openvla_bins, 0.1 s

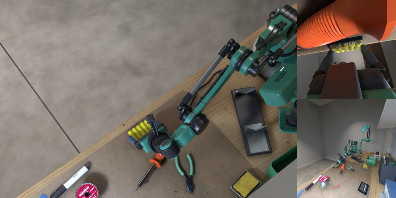R -15 93 1414, -39 -19 90, -80 55 -23, 69. Camera 1341, -4 -43 -90

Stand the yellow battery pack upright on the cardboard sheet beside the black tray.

128 125 122 128 128 128 199
